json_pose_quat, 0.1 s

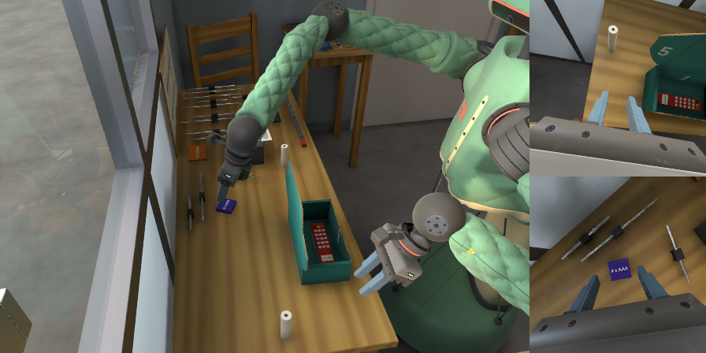R 817 319 852, 31 -4 -95, -12 -99 0, 66. L 451 605 899, 52 13 -84, 25 -97 0, 32. Camera 549 1138 1601, 15 -76 -64, -98 -17 -2
{"right": {"position": [0.817, 0.319, 0.852], "rotation": [0.010, 0.986, -0.059, 0.157], "gripper": 0.066}, "left": {"position": [0.451, 0.605, 0.899], "rotation": [0.035, -0.952, -0.122, -0.277], "gripper": 0.032}}

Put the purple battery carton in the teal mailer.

{"right": {"position": [0.816, 0.317, 0.826], "rotation": [0.010, 0.986, -0.059, 0.156], "gripper": 0.069}}
